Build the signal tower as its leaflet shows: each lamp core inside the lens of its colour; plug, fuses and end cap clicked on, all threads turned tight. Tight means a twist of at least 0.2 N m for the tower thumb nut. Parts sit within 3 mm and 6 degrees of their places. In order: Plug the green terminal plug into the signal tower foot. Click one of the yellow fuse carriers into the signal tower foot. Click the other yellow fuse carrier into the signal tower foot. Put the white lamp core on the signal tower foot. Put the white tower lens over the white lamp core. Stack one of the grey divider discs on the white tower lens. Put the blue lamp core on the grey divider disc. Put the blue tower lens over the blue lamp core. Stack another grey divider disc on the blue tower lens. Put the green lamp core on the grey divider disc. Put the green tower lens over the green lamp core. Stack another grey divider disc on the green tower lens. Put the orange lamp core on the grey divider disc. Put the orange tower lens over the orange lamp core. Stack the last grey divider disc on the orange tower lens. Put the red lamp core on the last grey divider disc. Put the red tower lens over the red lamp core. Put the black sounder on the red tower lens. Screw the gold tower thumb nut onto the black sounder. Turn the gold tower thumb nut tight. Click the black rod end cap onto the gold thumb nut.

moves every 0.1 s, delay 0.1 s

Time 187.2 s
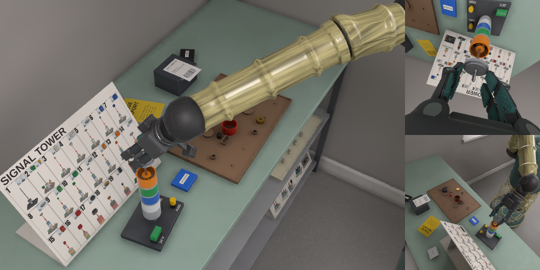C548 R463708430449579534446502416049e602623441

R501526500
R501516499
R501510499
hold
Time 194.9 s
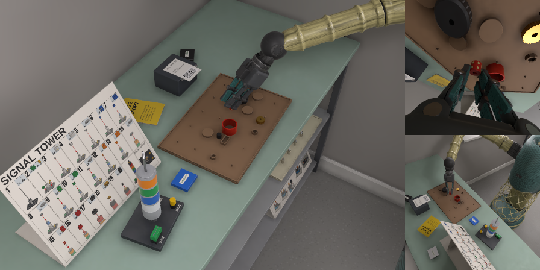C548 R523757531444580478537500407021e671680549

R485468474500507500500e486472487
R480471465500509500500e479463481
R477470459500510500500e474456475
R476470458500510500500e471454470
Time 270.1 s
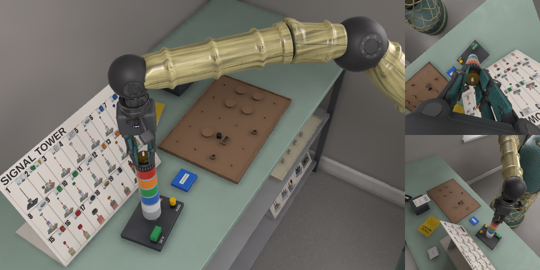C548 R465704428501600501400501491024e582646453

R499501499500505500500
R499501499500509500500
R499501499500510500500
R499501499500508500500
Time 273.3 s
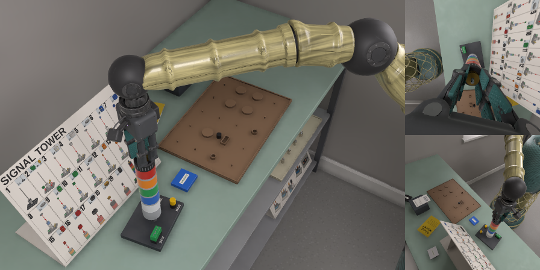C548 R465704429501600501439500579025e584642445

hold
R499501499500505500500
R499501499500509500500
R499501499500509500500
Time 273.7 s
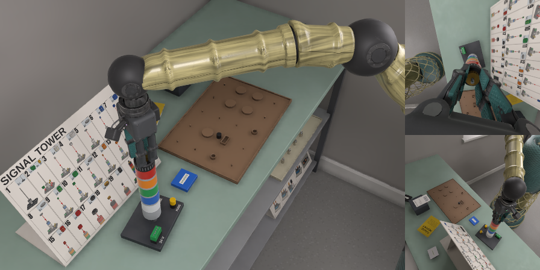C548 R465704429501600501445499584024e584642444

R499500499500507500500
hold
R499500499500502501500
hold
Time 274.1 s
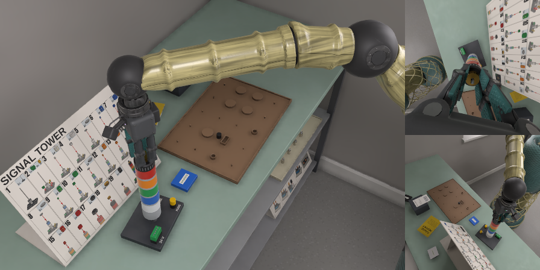C548 R465704429501600501450499587024e584642443

hold
R499500499500501500510
hold
hold
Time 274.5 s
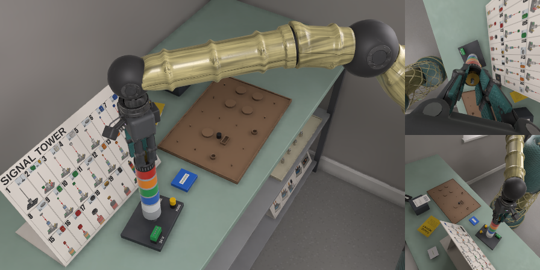C548 R465704428501600501450499587035e584642443

R501500500
R501499500500499500500
R500499500500492500500
R500500500500483500500e500503508
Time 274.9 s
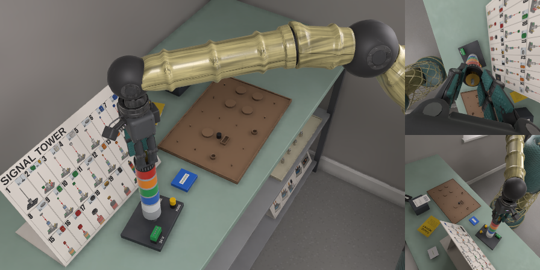C548 R465704428501600501446499584035e584642443

R501500501500469500500
R501500501500457500500
R500500499499452500500e497508516
R499500499499451499500
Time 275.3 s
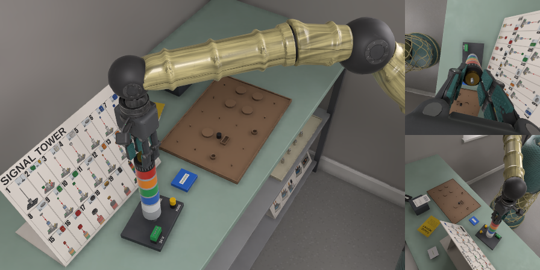C548 R465704428500600501409500541035e583644449

R499499501500451500500e496509516
R501500500500451500500
R501500500500450500500
R500500500500451499500e496511513
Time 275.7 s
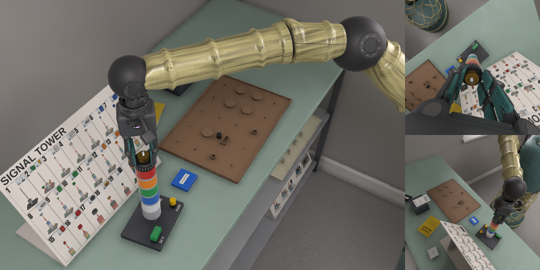C548 R465704428500600502406501467035e582647455

R500500500499451499500
R500500500499450499500
R500499500500451500500e497510511
R500499499500454500500
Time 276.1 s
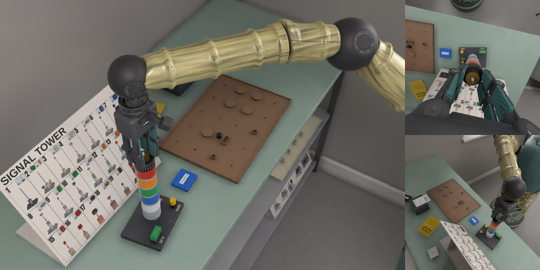C548 R465704428500600502453502412035e580652461

R500501500500471500500
hold
R501499499500499500500
R500499500500500500466
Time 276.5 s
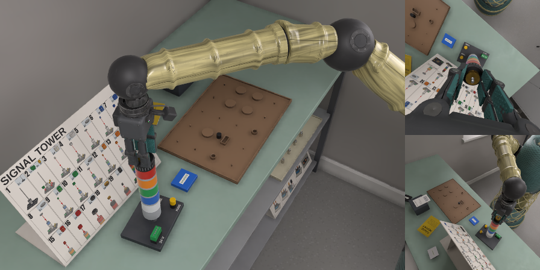C548 R465704428500600502477502403035e580653462

hold
R500500500
hold
R500500500500501500500
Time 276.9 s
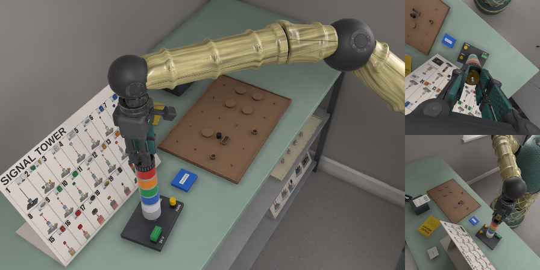C548 R465704428500600502477502403025e580653462

R499499500500503500500
R499500500500507500500
R499500500500515500500
R499500500500522500500
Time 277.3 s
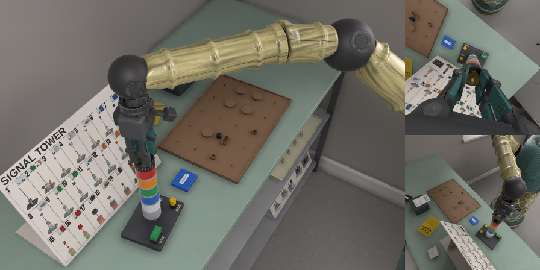C548 R465704428501600501468502405025e580653461

R499500500500522501500e501496497
R499500500501518501500
R499500500500513500500
R499500500500508500500
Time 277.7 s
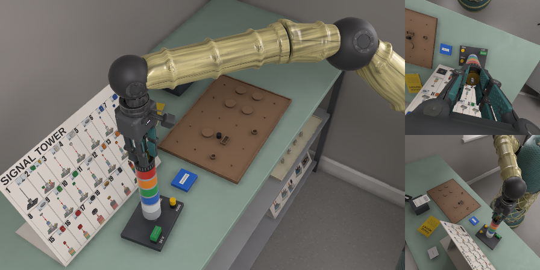C548 R465704428501600501445501416025e581651460

hold
hold
R499500499500506500500
R499500499500510500500
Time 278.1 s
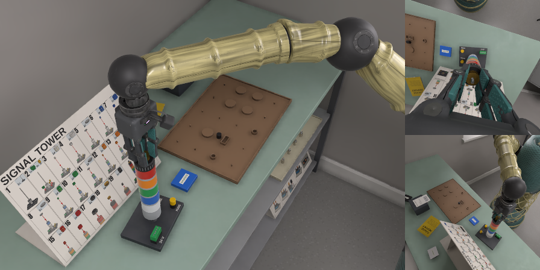C548 R465704428501600501441501419025e581651460

R499500499501510500500
R499500499501508500500
R499500499500505500500
hold
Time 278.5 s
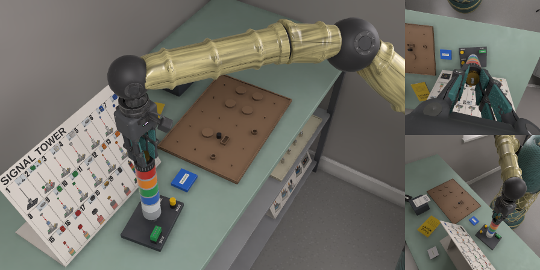C548 R465704428501600502433502426024e581650458

hold
R499500500500503501500
R499500500500508501500e501500502
R499500500500519501500
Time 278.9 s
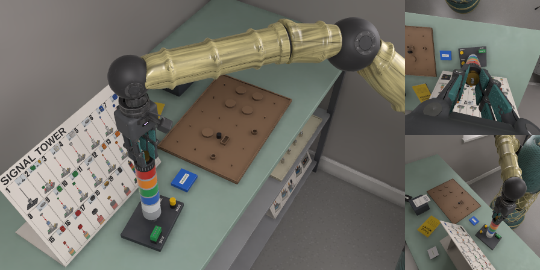C548 R465704428501600502429502429024e581650459

R499500499500529500500
R499500499500531500500
R499500499500529500500e501495494
R499500500500523501500
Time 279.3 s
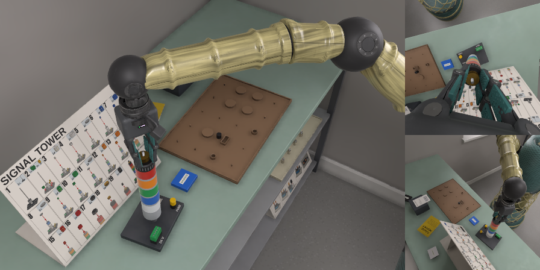C548 R465704428501600501407501463025e582648456

R499500500501516501500
R499500499501512500500
R499500500500508500500
hold
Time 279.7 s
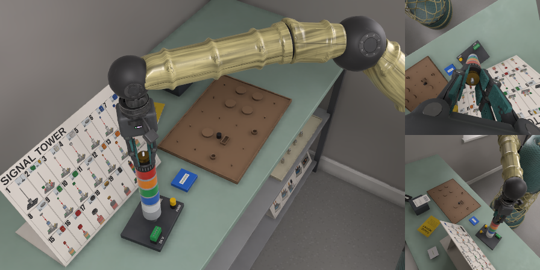C548 R465704428501600501402501480024e582647454

R499500500500502500500
hold
hold
R499500500500505500500
R499500500500509500500
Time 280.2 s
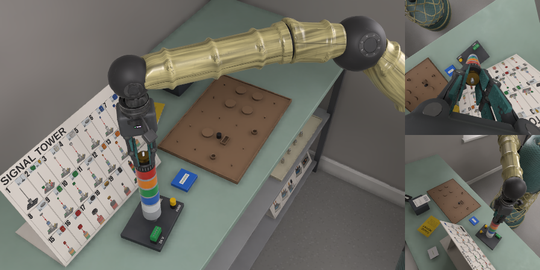C548 R465704428501600501402501482024e582647454

R499500500500510500500
R499500500501508501500
Re500501501
R499500500500503500500
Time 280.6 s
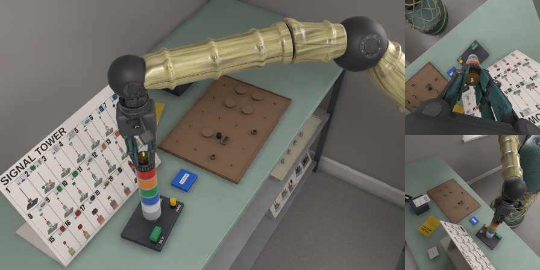C548 R465704428501600502400501491024e582646454

hold
hold
R499500500500502500515
hold
